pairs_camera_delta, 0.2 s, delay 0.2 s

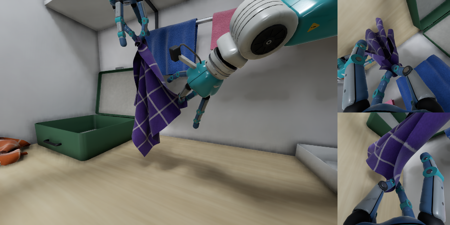R 38 -34 348, -47 45 76, 76 -23 60, 0, tips 0 0 124, 75 0 122, 0 7 126, -81 0 120. L -92 -216 348, 18 79 59, -95 -1 30, 0, tips 0 3 122, 75 0 122, 0 -10 122, -83 0 119. Base. Head 8 8. Camera 1057, 0 -99 -14

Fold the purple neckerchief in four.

R: position x=+25 y=-19 z=+10 rotation rx=-0.1 ry=-2.1 rz=-11.8 grip=+1 thumb thumb_x=+0 thumb_y=+29 thumb_z=-26 index index_x=+0 index_y=+0 index_z=+0 middle middle_x=+0 middle_y=-43 middle_z=-42 ring ring_x=-4 ring_y=+0 ring_z=-3 | L: position x=-6 y=+6 z=+16 rotation rx=-0.1 ry=-0.1 rz=+1.4 thumb thumb_x=+0 thumb_y=-26 thumb_z=-22 index index_x=+0 index_y=+0 index_z=+0 middle middle_x=+0 middle_y=+36 middle_z=-32 ring ring_x=-1 ring_y=+0 ring_z=-1 | head pan=+0.1 tilt=+0.1
